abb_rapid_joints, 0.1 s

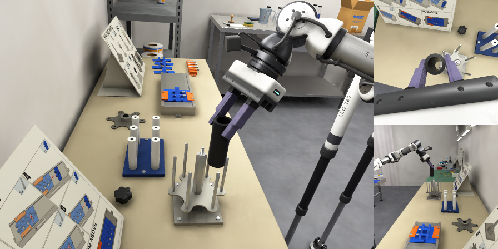R joints -65 99 69 116 102 86 -58, 773 54 275, 56 6 -83, 11 -99 0, 37. Torso joints 672. Camera 1017 438 546, -34 -78 -52, -93 36 7
MoveAbsJ [-64.6,98.8,69.3,115.8,102.2,86.4,-58.3], vmax, fine, tool0;
g_MoveTo 36.9;
Set_torso [671.7];

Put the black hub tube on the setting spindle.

MoveAbsJ [-59.9,100.8,67.6,114.3,99.9,86.6,-57.3], vmax, fine, tool0;
g_MoveTo 0.0;
